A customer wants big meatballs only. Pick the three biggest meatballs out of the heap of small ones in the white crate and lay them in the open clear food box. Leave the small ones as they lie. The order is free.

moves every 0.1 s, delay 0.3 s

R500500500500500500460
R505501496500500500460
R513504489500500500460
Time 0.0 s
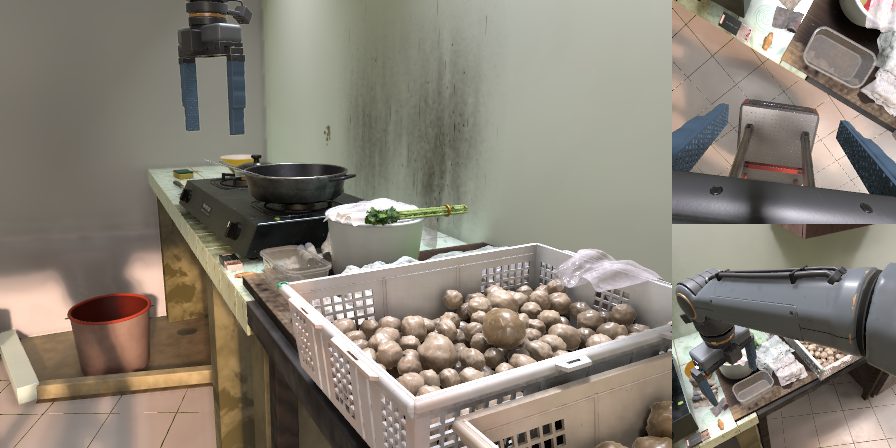C514 R445517492499600500572500430128e376426414

R522507481500501500500
R531509475500502500460
R537510470500503500463
R539511468500503499500
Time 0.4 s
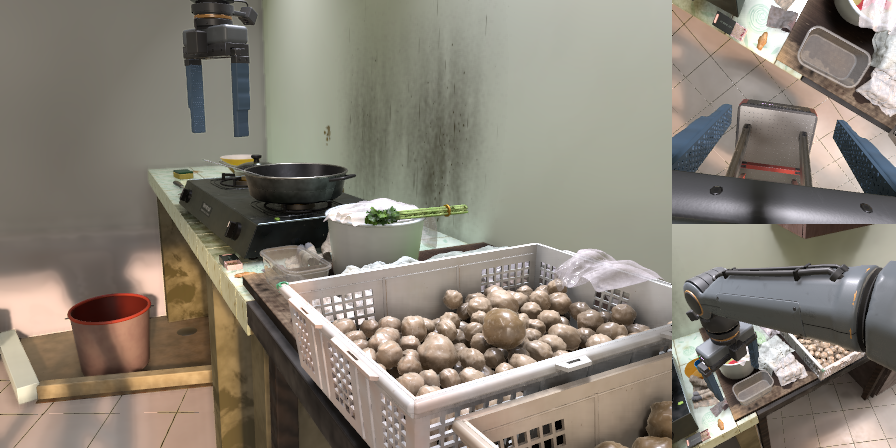C514 R450519487499600500571501430099e378426414

R539511467499503499500
R539512468499504499500
R540512468500504499500
R540511467500503499500
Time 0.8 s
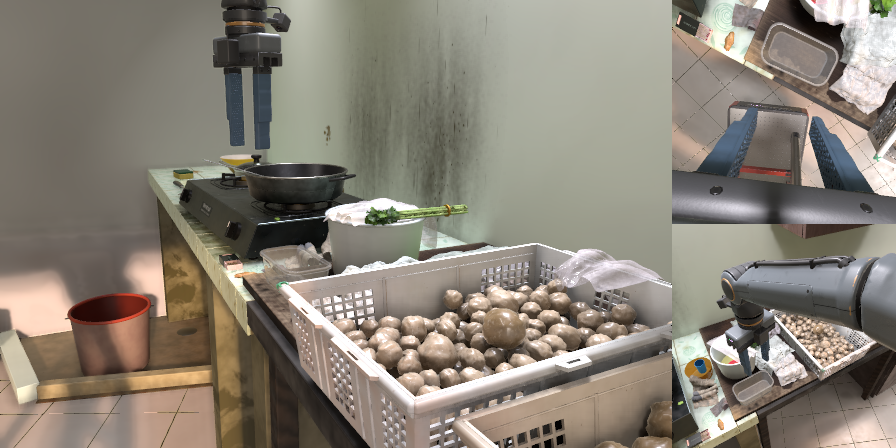C514 R467524474499600500568501427062e384428414

R540512467499503499500
R539511468499504499500
R539511468500504499500
R540511467500503499500
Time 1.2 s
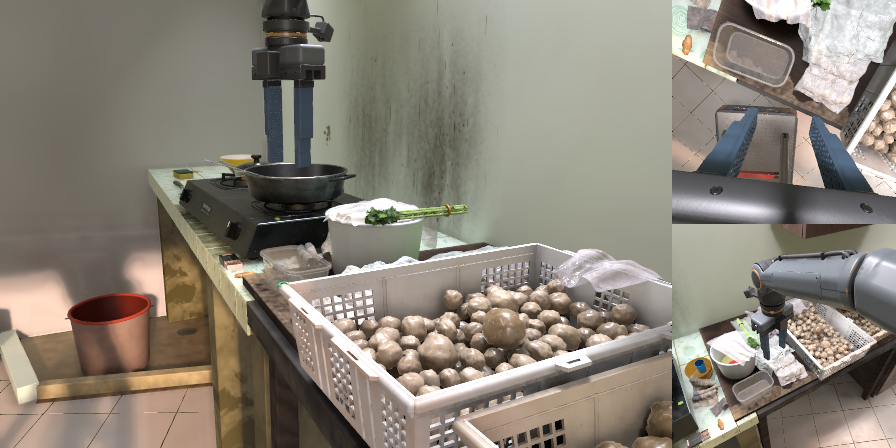C514 R485529459499600500564501423062e394430413

R540512467499503499500
R540512468499504500500
R540511468500504500500
R540511468500503499500
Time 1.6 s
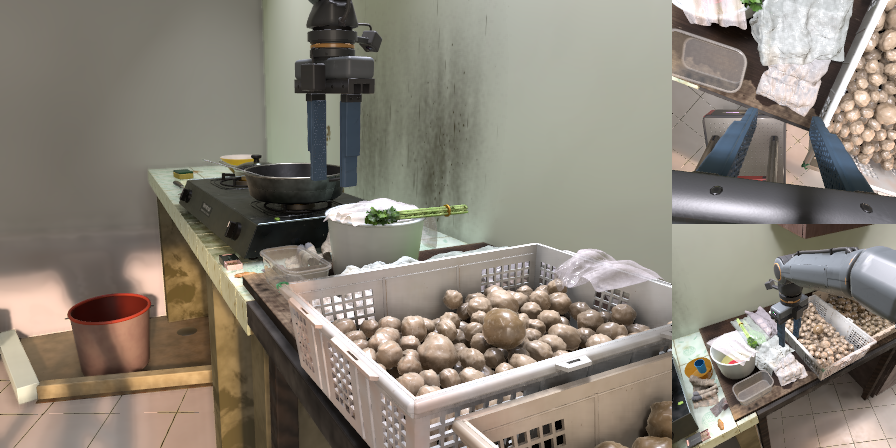C514 R503534445500600500560501420062e406435412

R539511468499503499500
R539512468499504499500
R540512467500504499500
R540512467500503499500
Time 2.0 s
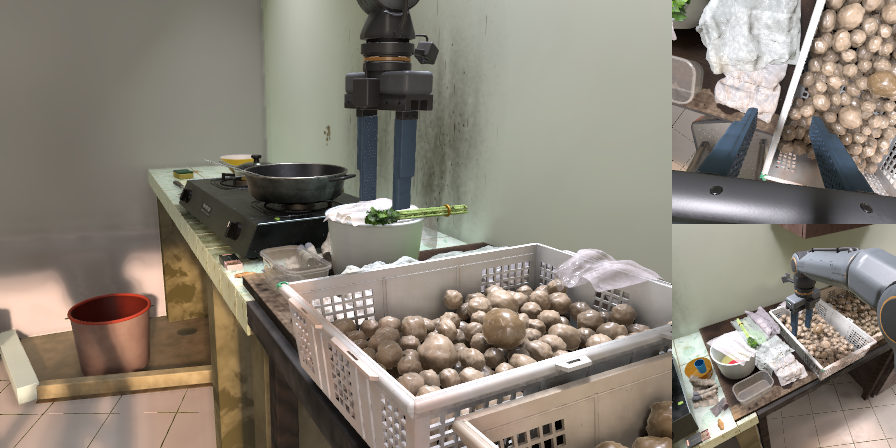C514 R520539431499600500556501417062e420443409

R539513468500503499500
R539513469499504499500
R536517470499503500500
R531523474500502500500
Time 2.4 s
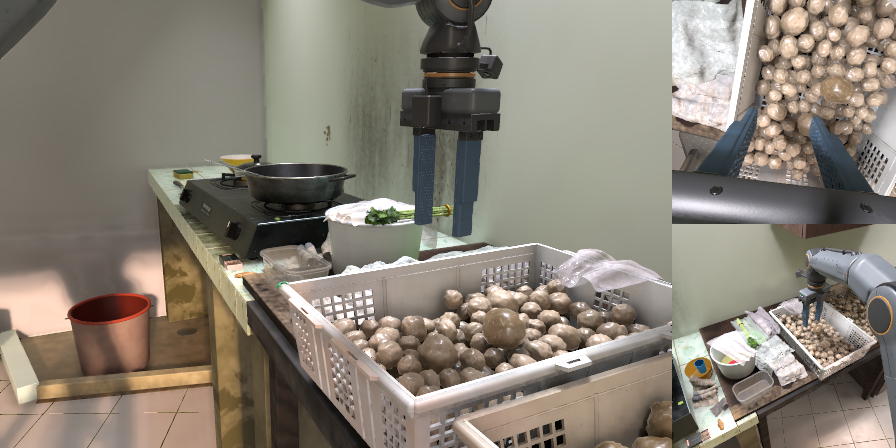C514 R538545416500600501551501414062e435455405

R522524482500502499500
R511521492
R504513498
hold
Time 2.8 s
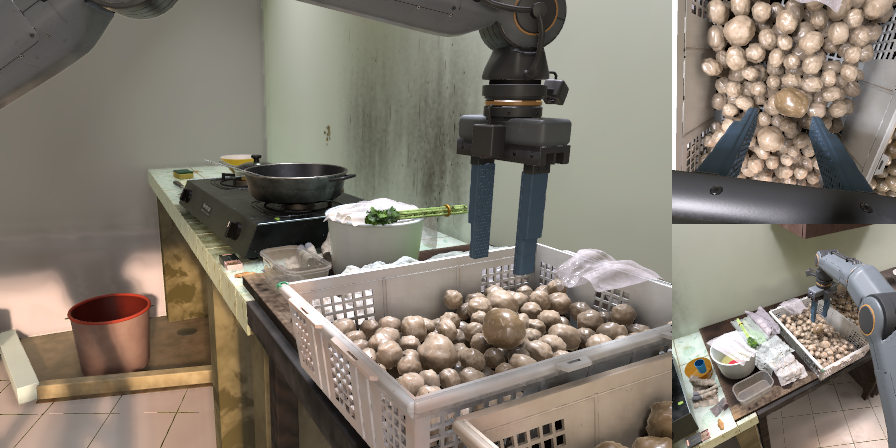C514 R551554405499600501548501412062e447469400

hold
hold
R500500500
R500502500
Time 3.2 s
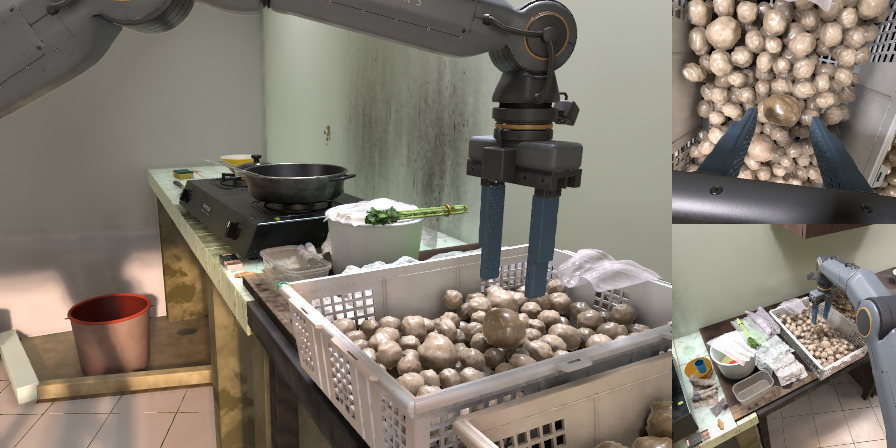C514 R552557404500600500547500412062e448471400

R498510500500501500500
R496519499500502500500
R497523499500503500500
R498523500
R499519500
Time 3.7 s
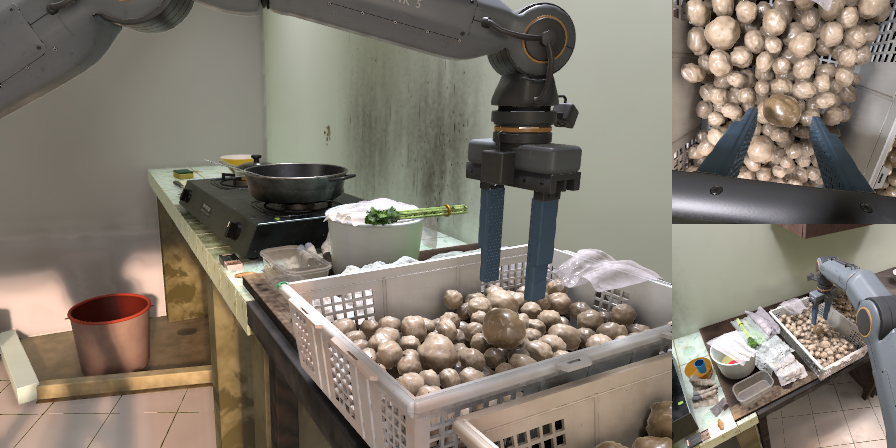C514 R552560404500600500546500411062e448470400

R500515500
R500513500
R500510500
R500505500
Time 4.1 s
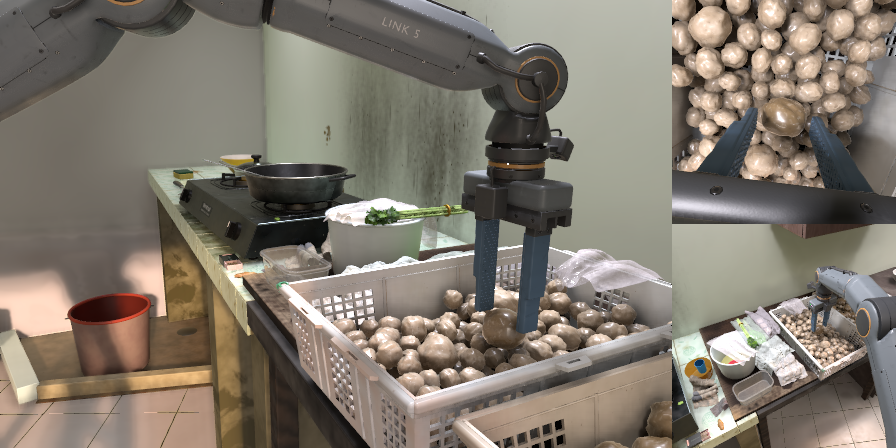C514 R551569404500600500544500410062e449472400

hold
hold
R500500500500500500497
R500500500500500500496
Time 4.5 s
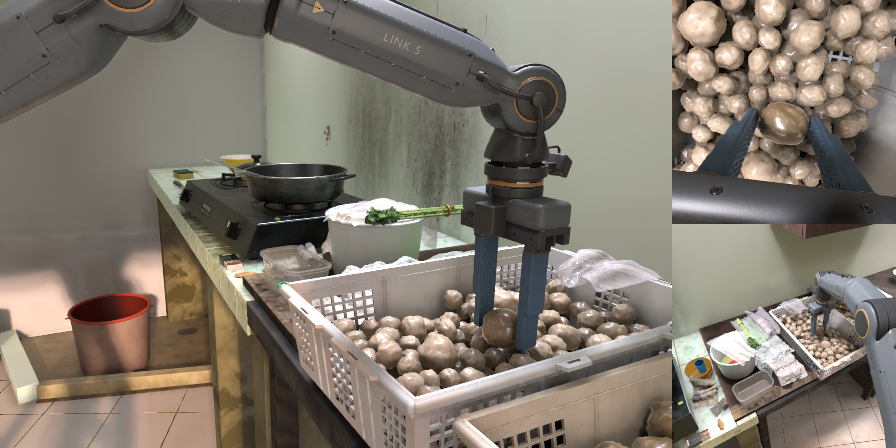C514 R551573404500600500545500410062e450473400

hold
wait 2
R500500500500500500497
hold
R500500500500500500497
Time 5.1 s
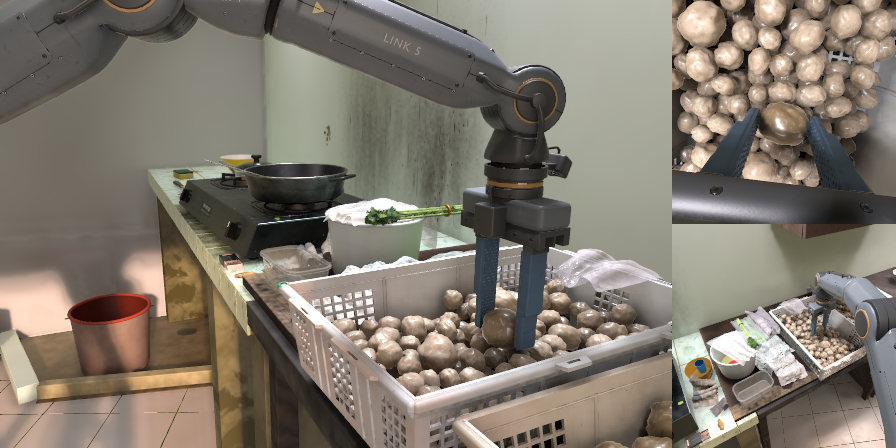C514 R551573404500600500545500410058e450473400

hold
hold
hold
hold
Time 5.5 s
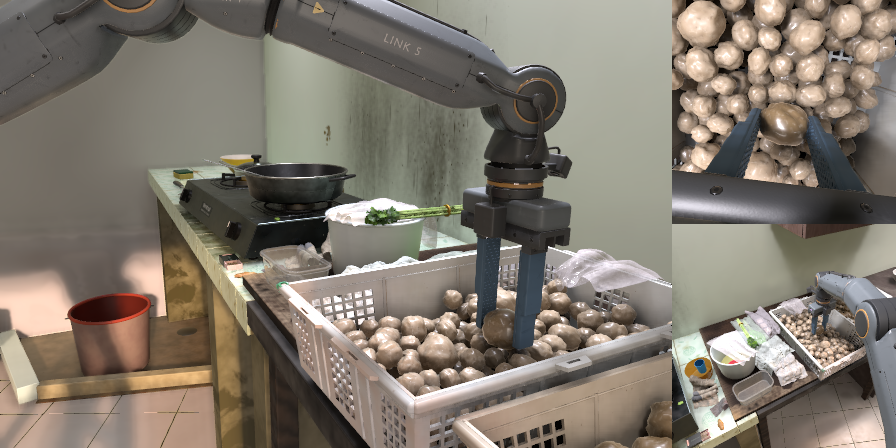C514 R551573404500600500545500410053e450473400

hold
hold
hold
hold
